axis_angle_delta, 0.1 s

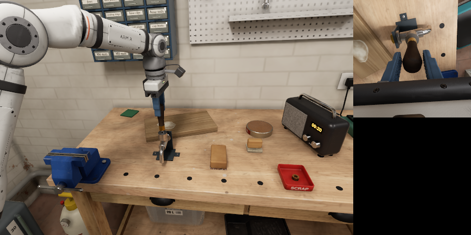R 503 -360 218, 0 0 -100, -94 34 0, 36. Camera -171 -385 550, 88 -4 -48, -8 -99 -6

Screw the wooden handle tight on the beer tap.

position: 0.0 0.0 0.1; rotation: -0.01 -0.01 1.00 32.0
